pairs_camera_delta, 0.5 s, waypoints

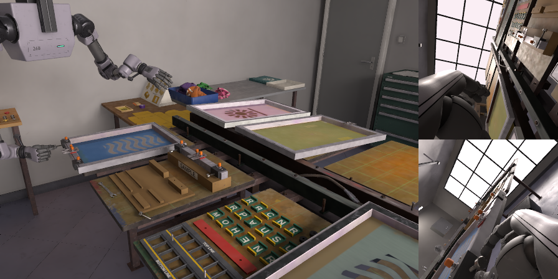R -810 43 1700, 84 -20 50, 54 31 -78, 11, tips 14 28 124, 22 65 125, 5 44 74, -11 40 66, -27 38 59. L -252 -287 1792, 65 62 44, -52 -6 85, 96, tips 15 12 123, 26 -105 124, 5 -106 125, -16 -106 122, -40 -102 103. Base. Camera 668, 0 -93 -36

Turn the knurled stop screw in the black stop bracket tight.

R: position x=+2 y=-2 z=-1 rotation rx=-17.1 ry=+4.2 rz=-10.6 grip=-1 thumb thumb_x=+0 thumb_y=+0 thumb_z=+0 index index_x=+0 index_y=-1 index_z=+0 middle middle_x=+0 middle_y=+0 middle_z=+0 ring ring_x=+0 ring_y=+0 ring_z=+0 little little_x=+0 little_y=+0 little_z=+0 | L: position x=+0 y=+0 z=+0 | base forward=+0 left=+0 turn_left=+0.0
